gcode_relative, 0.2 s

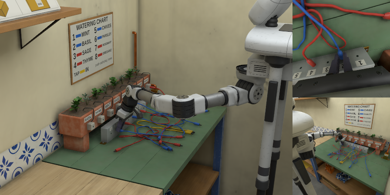R 849 120 50, 36 1 -93, -1 100 1, 13. Base. Camera -126 1947 928, 39 -86 -33, -91 -41 1

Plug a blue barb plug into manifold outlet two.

G91 G1 X4.7 Y0.3 Z0.0 A0.0 B0.0 C0.0 S0.0
